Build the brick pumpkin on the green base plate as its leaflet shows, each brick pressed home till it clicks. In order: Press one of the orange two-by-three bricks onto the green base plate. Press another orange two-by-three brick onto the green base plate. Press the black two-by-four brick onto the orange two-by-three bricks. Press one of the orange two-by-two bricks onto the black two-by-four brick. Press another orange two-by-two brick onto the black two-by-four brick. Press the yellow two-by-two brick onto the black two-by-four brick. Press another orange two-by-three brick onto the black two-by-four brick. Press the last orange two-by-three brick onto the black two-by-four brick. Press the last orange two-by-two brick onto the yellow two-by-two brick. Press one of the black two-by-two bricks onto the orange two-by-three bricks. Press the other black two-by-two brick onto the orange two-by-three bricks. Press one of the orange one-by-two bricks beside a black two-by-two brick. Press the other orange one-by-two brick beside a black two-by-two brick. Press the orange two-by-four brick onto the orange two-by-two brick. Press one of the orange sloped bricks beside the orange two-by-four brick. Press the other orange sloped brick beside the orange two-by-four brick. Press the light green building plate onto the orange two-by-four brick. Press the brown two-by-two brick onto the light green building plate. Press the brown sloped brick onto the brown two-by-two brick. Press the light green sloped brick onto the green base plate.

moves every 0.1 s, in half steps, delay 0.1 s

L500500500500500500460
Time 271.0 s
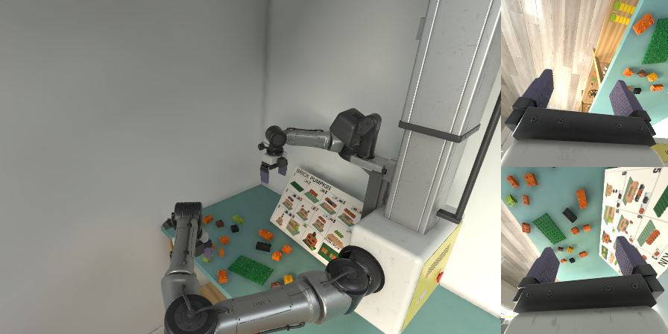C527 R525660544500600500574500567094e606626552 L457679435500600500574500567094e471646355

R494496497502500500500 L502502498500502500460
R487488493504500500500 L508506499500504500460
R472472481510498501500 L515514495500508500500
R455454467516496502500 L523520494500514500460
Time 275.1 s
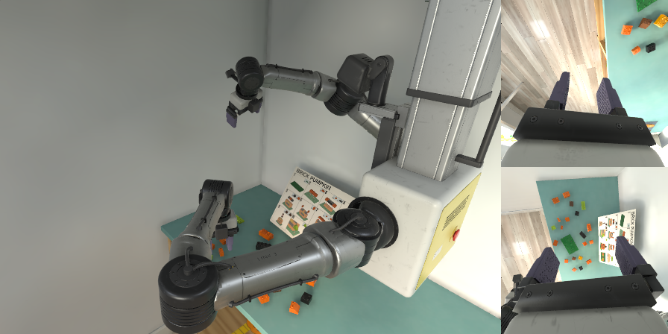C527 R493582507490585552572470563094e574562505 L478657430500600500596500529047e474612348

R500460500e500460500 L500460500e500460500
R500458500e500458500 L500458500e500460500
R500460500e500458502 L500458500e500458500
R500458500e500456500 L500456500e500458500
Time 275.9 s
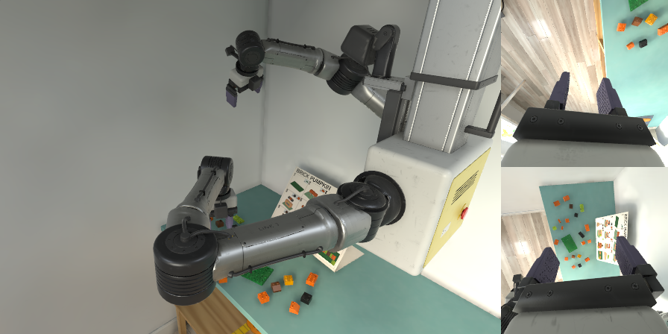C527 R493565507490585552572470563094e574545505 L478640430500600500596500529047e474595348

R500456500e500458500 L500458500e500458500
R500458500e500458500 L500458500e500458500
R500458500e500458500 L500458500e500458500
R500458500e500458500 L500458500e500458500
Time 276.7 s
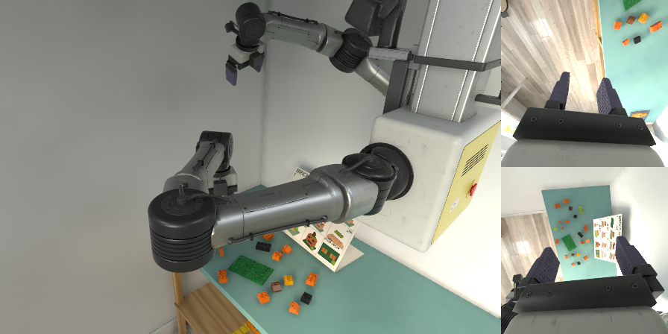C527 R493548507490585552572470563094e574528505 L478623430500600500596500529047e474578348

R500466500e501456506 L500466500e500456498
R500474500e500468504 L500474500e500466500
R500482500e500480502 L500482500e500480500
L500490500e500492500
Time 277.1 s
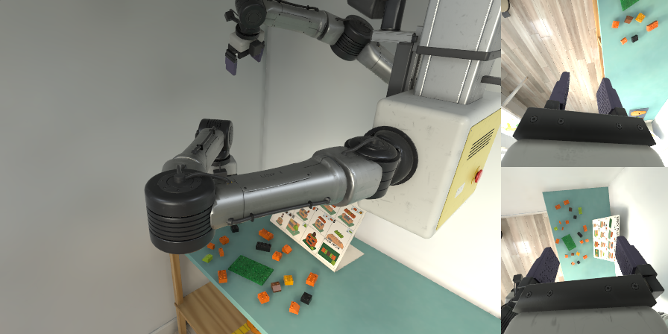C527 R493541507490585552572470562094e574520506 L478616430500600500596500529047e474569348

hold
R500498500
hold
hold
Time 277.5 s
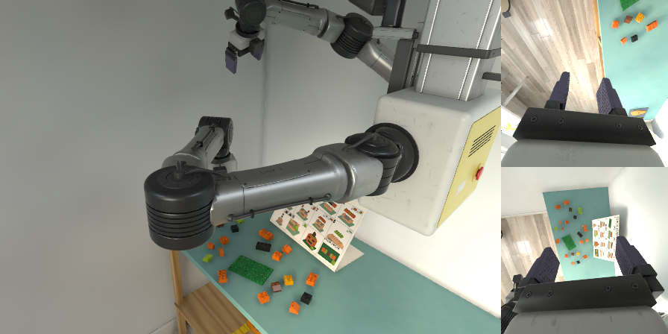C527 R493540507490585552572470563094e574519506 L478615430500600500596500529047e474568348

hold
B503500498
B511500491
B523500482
B536499473
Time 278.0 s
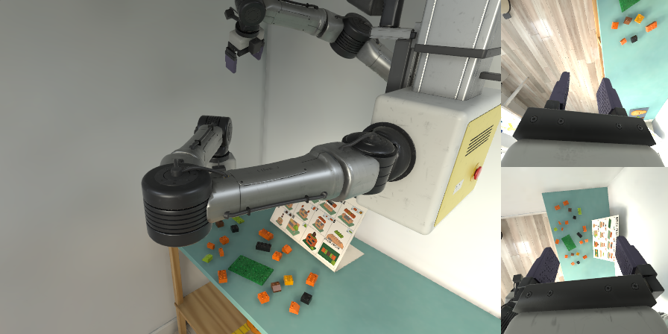C527 R493540510491585552573470561094e574519507 L477615433500600500596500528047e472568351

B547500465
B555502458
B562503453
B567505449
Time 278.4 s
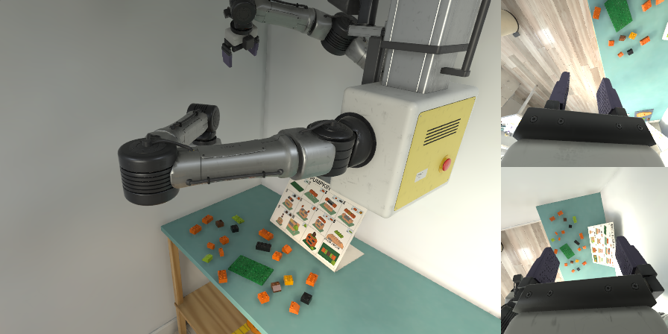C527 R489540536496585553579470554094e570519523 L465615462500600500598500517047e454568377

B569508447
B569511447
B566513449
B561514452
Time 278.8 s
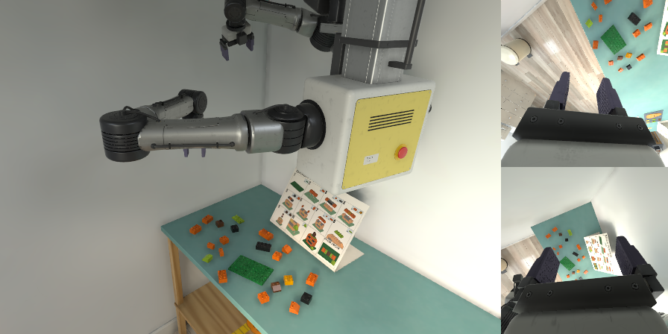C527 R486540572504585553586470541094e565519547 L452615502500600500600500503047e428568420

B554515457
B546514463
B536512471
B525509479
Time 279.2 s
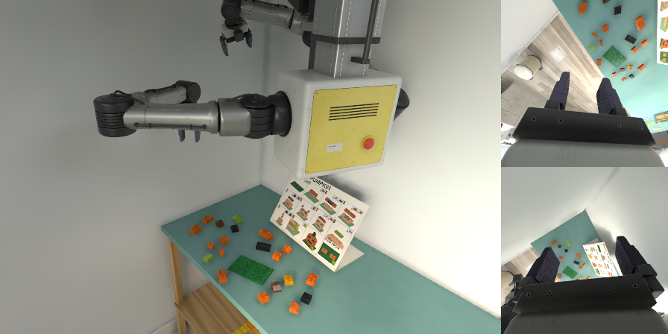C527 R485540599510585552590470531094e561519566 L443615533500600500600500491047e409568456

B513506488
hold
hold
hold
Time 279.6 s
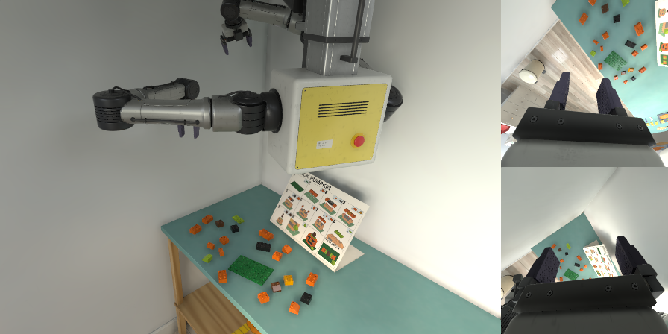C527 R486540605512585551591470528094e559519571 L441615541500600500599500488047e403568468

hold
hold
hold
L500520502500502500500
